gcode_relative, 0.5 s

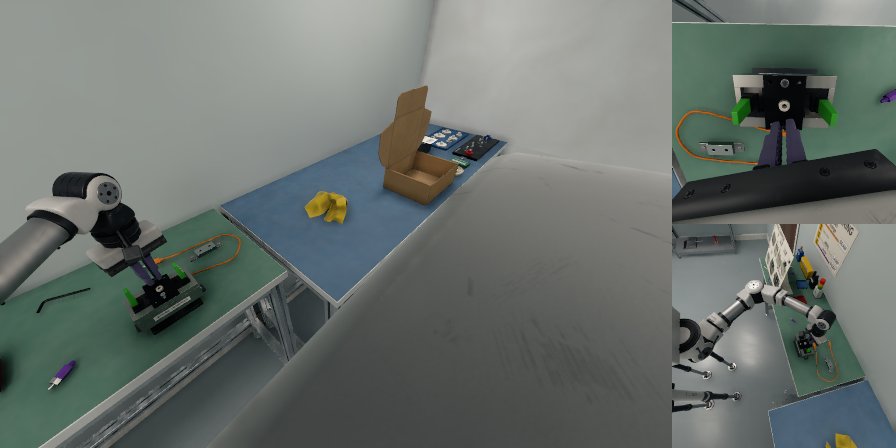R 772 -69 89, 0 0 -100, -19 98 0, 8. Base. Camera 225 -65 539, 50 -59 -64, -76 -65 0

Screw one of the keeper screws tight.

G91 G1 X0.2 Y-0.1 Z-0.2 A0.4 B0.0 C-35.2 S22.6
